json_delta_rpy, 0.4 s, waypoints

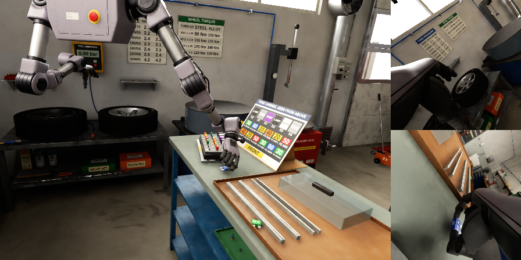R 40 -577 13, -26 35 -90, -91 -40 10, 13, tips 15 26 108, 23 65 109, 5 44 67, -11 40 59, -27 38 55. L 408 288 310, 47 8 -88, -88 10 -46, 96, tips 15 12 123, 26 -105 124, 5 -106 125, -16 -106 122, -40 -102 103. Base. Camera -1004 -588 508, 94 14 -29, 17 -98 5

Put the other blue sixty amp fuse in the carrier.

{"right": {"position": {"x": -1.1, "y": -0.7, "z": 25.2}, "rotation": {"roll": 0.2, "pitch": 0.1, "yaw": -0.1}, "grip": 0.00, "thumb": {"thumb_x": 0.7, "thumb_y": 4.1, "thumb_z": -1.1}, "index": {"index_x": 0.0, "index_y": -4.4, "index_z": -1.8}, "middle": {"middle_x": 0.0, "middle_y": 1.0, "middle_z": -3.0}, "ring": {"ring_x": 0.0, "ring_y": 2.0, "ring_z": -1.9}, "little": {"little_x": 0.0, "little_y": 1.0, "little_z": -2.0}}, "left": {"position": {"x": -0.2, "y": 0.0, "z": -0.2}}, "base": {"forward": 0.1, "left": 0.0, "turn_left": 0.0}}
